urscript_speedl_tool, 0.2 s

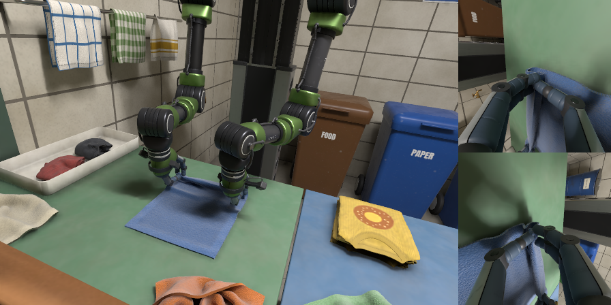R -128 434 730, 26 70 66, 26 -71 66, 0, tips 0 -9 146, 12 6 147, -12 6 148. L 72 436 656, 26 71 66, -26 71 -66, 0, tips 0 7 144, 12 0 145, -12 -7 148. Base. Camera 1273, 4 43 90, 100 -8 0

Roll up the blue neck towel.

speedl(in_tool([0.002, -0.005, 0.004, 0.00, 0.00, 0.00]), a=5) # right
rq_move(255) # right
set_thumb([0.000, 0.000, 0.000]) # right
set_index([0.000, 0.000, 0.000]) # right
set_middle([0.000, 0.000, 0.000]) # right
speedl(in_tool([0.000, 0.004, 0.005, 0.00, 0.00, 0.00]), a=5) # left
rq_move(255) # left
set_thumb([0.000, 0.000, 0.000]) # left
set_index([0.000, 0.000, 0.000]) # left
set_middle([0.000, 0.000, 0.000]) # left
set_base([0.000, 0.000, 0.00])
